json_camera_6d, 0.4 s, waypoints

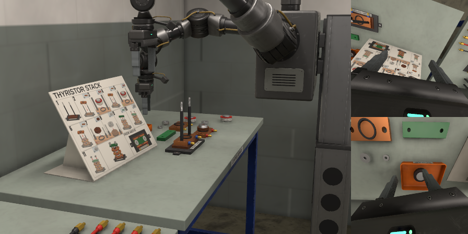R -123 -30 1908, 0 97 23, -10 22 -97, 66. L -95 -143 1367, 1 98 22, -32 21 -92, 110. Base. Camera 487, 0 -98 -22
{"right": {"position": [-0.123, -0.030, 1.908], "rotation": [0.995, 0.022, -0.099, -0.101, 0.225, -0.969], "gripper": 0.066}, "left": {"position": [-0.095, -0.143, 1.367], "rotation": [0.948, 0.065, -0.313, -0.319, 0.210, -0.924], "gripper": 0.110}, "base": [0.000, 0.000, 0.000]}

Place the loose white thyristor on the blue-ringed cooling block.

{"right": {"position": [0.012, -0.048, 1.984], "rotation": [0.990, -0.037, 0.134, 0.139, 0.218, -0.966], "gripper": 0.066}, "left": {"position": [-0.095, -0.143, 1.367], "rotation": [0.948, 0.065, -0.312, -0.319, 0.209, -0.924], "gripper": 0.110}, "base": [0.000, 0.000, 0.000]}
